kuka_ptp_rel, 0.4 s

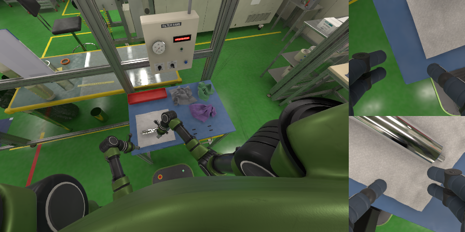R joints -25 0 92 34 -92 77, 426 -10 879, 18 -2 -98, 58 -80 12, 49, tips 0 -34 145, 12 33 146, -12 33 146. L joints 15 -17 108 32 -102 46, 375 234 882, 30 3 -95, -43 -89 -16, 50, tips 0 34 145, 12 -33 147, -12 -33 147. Torso joints 767. Base. Camera 95 -14 1753, 45 -11 -88, -23 -97 0

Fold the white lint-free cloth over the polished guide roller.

R: PTP_REL {A1 3.19, A2 -3.74, A3 2.13, A4 2.69, A5 5.86, A6 10.29}
R: GRIP(49.6)
L: PTP_REL {A1 -5.51, A2 2.61, A3 -3.80, A4 3.43, A5 4.53, A6 17.55}
L: GRIP(49.9)
